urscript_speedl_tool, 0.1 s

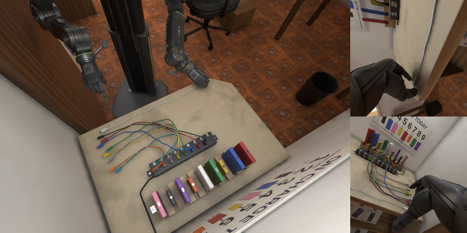R -265 617 402, 21 95 -21, 25 -26 -93, 60, tips 13 -11 103, 13 88 104, 5 36 63, -9 33 56, -18 33 50. L 146 745 534, 59 74 33, -49 0 87, 12, tips 13 -22 104, 13 -57 106, 6 -37 63, -8 -34 55, -18 -33 50. Base. Camera 759, 1 90 43, 100 -1 0

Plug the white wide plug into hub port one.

speedl(in_tool([-0.004, -0.002, -0.002, 0.00, 0.00, 0.00]), a=5) # right
rq_move(64) # right
set_thumb([0.000, 0.000, 0.000]) # right
set_index([0.000, 0.000, 0.000]) # right
set_middle([0.000, 0.000, 0.000]) # right
set_ring([0.000, 0.000, 0.000]) # right
set_little([0.000, 0.000, 0.000]) # right
speedl(in_tool([0.000, 0.005, 0.006, 0.00, 0.00, 0.00]), a=5) # left
rq_move(217) # left
set_thumb([0.000, 0.000, 0.000]) # left
set_index([0.000, 0.000, 0.000]) # left
set_middle([0.000, 0.000, 0.000]) # left
set_ring([0.000, 0.000, 0.000]) # left
set_little([0.000, 0.000, 0.000]) # left
set_base([0.000, 0.000, 0.00])
